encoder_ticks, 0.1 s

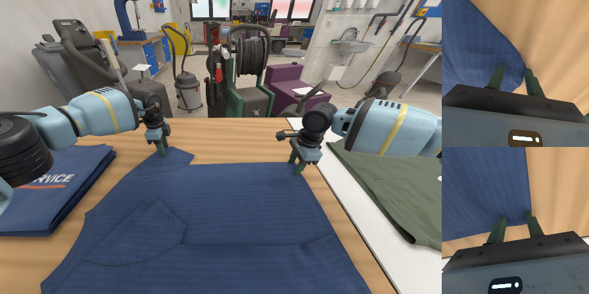R joints 128 44 -106 89 95 -78 -48, 574 -273 14, 1 0 -100, 100 3 1, 41. L joints 124 23 -106 53 -79 80 -60, 672 239 14, 0 0 -100, 100 3 0, 42. Torso joints 347. Base. Head 0 42. Camera 216 0 434, 74 0 -67, 0 -100 0
3501,2544,844,3057,3126,1157,1507,41,3464,2314,844,2651,1153,2959,1368,42,347,0,0,2048,2047,2526

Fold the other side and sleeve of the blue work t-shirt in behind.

3498,2544,843,3058,3125,1158,1508,42,3461,2312,843,2649,1154,2960,1367,42,346,0,0,2048,2047,2526
